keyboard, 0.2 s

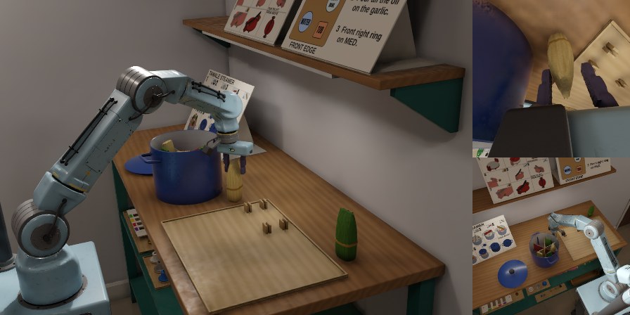R -54 600 1511, -1 100 0, 89 1 -45, 42. Camera 706, -2 35 94, 100 5 0

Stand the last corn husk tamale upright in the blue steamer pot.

-
